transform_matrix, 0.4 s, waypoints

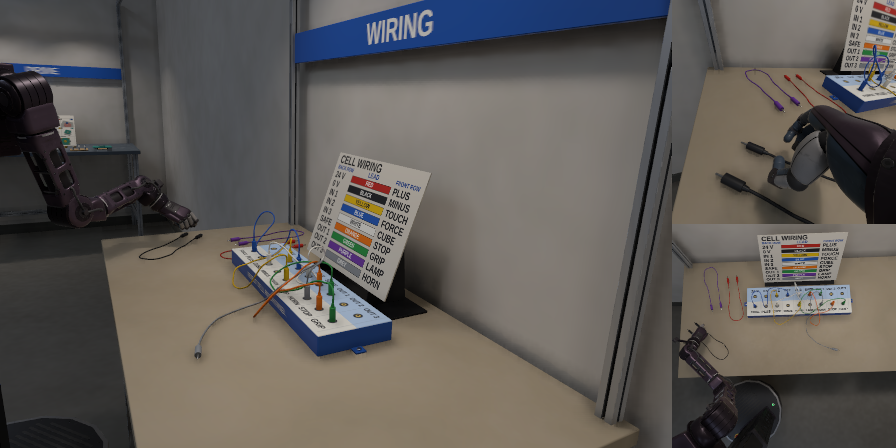R 545 -217 50, 51 8 -86, 17 -99 1, 12, tips 14 22 91, 14 57 91, 6 37 62, -8 34 55, -18 32 50. Base. Camera -717 -1292 481, 89 38 -25, 40 -92 3
matrix: 0.843 0.166 0.512 0.545 0.146 -0.986 0.079 -0.217 0.517 0.008 -0.856 0.050; gripper: 0.012; thumb: 0.014 0.022 0.091; index: 0.014 0.057 0.091; middle: 0.006 0.037 0.062; ring: -0.008 0.034 0.055; little: -0.018 0.032 0.050
base: 0.000 0.000 0.000

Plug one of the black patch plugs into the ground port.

matrix: 0.844 0.155 0.513 0.589 0.132 -0.988 0.080 -0.223 0.519 0.000 -0.855 -0.001; gripper: 0.013; little: -0.018 0.033 0.049
